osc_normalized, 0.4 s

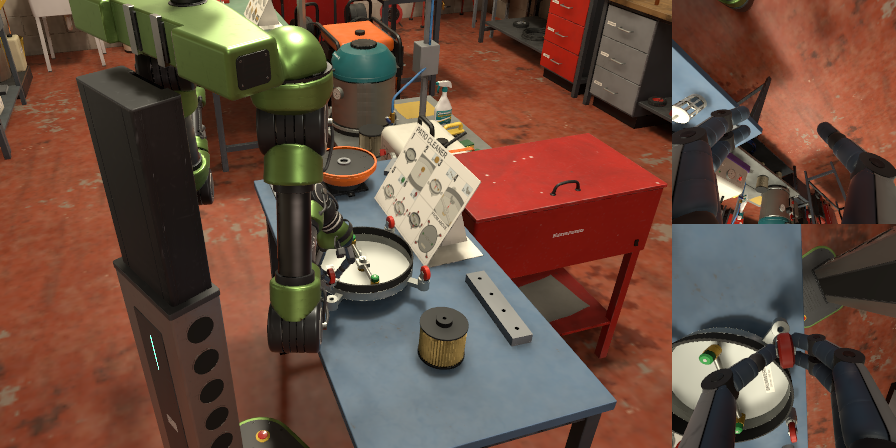R 261 -110 160, -8 4 -100, -89 44 9, 13, tips 0 -15 145, 12 15 146, -12 15 146. L 300 609 270, 13 8 -99, -42 91 2, 74, tips 0 46 146, 12 -45 147, -12 -45 146. Base. Camera -536 -1009 1099, 56 62 -55, 73 -68 -2

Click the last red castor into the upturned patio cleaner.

[0.002, -0.003, -0.161, -0.001, -0.012, 0.048, 0.99, 0.000, 0.000, 0.000, 0.000, 0.000, 0.000, 0.000, 0.000, 0.000, 0.000, 0.000, 0.000, 0.000, 0.000, 0.000, -0.18, 0.000, 0.000, 0.000, 0.000, 0.000, 0.000, 0.000, 0.000, 0.000, 0.000, 0.000, 0.000]
